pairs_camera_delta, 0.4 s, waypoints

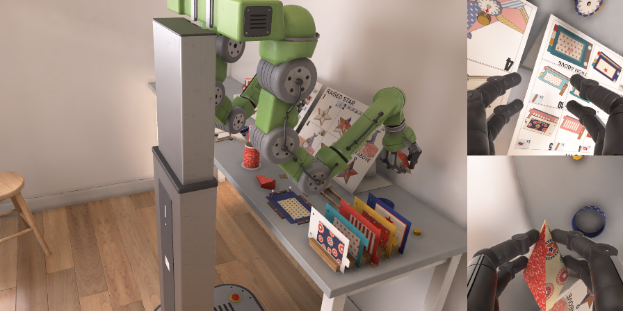R 538 29 1299, 40 73 56, -88 47 2, 11, tips 18 -13 146, 18 14 146, -18 29 146, -18 -29 146. L 251 -212 1759, 35 57 75, -78 -27 57, 56, tips 18 36 147, 18 -36 147, -18 -35 147, -18 36 147. Base. Camera 763, 4 -90 -44

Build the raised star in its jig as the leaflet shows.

R: position x=-50 y=-11 z=+16 rotation rx=+7.0 ry=+6.6 rz=+6.1 grip=-11 thumb thumb_x=+0 thumb_y=+9 thumb_z=-3 index index_x=+0 index_y=-13 index_z=-5 middle middle_x=+0 middle_y=-14 middle_z=-4 ring ring_x=+0 ring_y=+14 ring_z=-3 | L: position x=+0 y=+0 z=-1 rotation rx=+0.0 ry=+0.0 rz=+0.0 grip=+1 index index_x=+0 index_y=+0 index_z=+0 middle middle_x=+0 middle_y=+1 middle_z=+0 ring ring_x=+0 ring_y=+0 ring_z=+0 | base forward=+0 left=+0 turn_left=+0.0
